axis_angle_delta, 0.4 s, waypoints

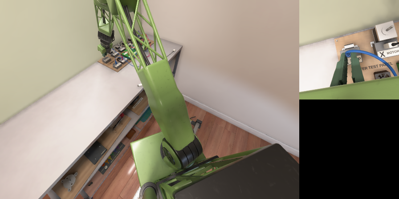R 950 252 63, 40 29 -87, 59 -81 0, 11. Base. Head -20 55. Camera 7 171 632, 53 -19 -82, -34 -94 0

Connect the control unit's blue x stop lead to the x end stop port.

position: 0.0 0.0 -0.5; gripper: 0.1
base: 0.0 0.0 0.0
head: 0.1 0.0
